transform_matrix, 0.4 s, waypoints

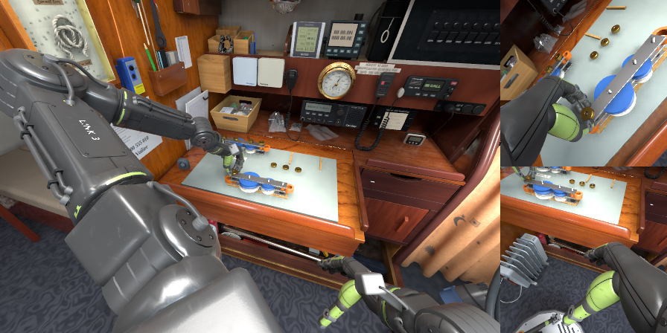R 281 141 63, -42 30 -86, 73 67 -12, 96, tips 15 -12 123, 21 106 124, 4 106 125, -13 107 122, -28 104 102. L 291 579 70, -1 0 -100, -92 -39 1, 17, tips 16 -32 124, 23 -64 125, 6 -62 124, -10 -41 57, -22 -40 52. Base. Head 59 38. Camera 63 78 527, 40 67 -62, 86 -51 0
right matrix: -0.539 0.732 -0.418 0.281 0.678 0.671 0.300 0.141 0.500 -0.122 -0.857 0.063; gripper: 0.096; thumb: 0.015 -0.012 0.123; index: 0.021 0.106 0.124; middle: 0.004 0.106 0.125; ring: -0.013 0.107 0.122; little: -0.028 0.104 0.102
left matrix: 0.391 -0.920 -0.006 0.291 -0.920 -0.391 -0.003 0.579 0.000 0.007 -1.000 0.070; gripper: 0.017; thumb: 0.016 -0.032 0.124; index: 0.023 -0.064 0.125; middle: 0.006 -0.062 0.124; ring: -0.010 -0.041 0.057; little: -0.022 -0.040 0.052
base: 0.000 0.000 0.000
head: 1.037 0.672

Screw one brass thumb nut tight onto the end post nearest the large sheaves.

right matrix: -0.538 0.731 -0.419 0.281 0.678 0.671 0.301 0.141 0.501 -0.122 -0.857 0.064
left matrix: 0.050 -0.999 -0.004 0.292 -0.999 -0.050 0.004 0.580 -0.004 0.004 -1.000 0.070; gripper: 0.002; thumb: 0.015 -0.045 0.120; index: 0.022 -0.056 0.123; middle: 0.006 -0.057 0.122; little: -0.021 -0.041 0.051
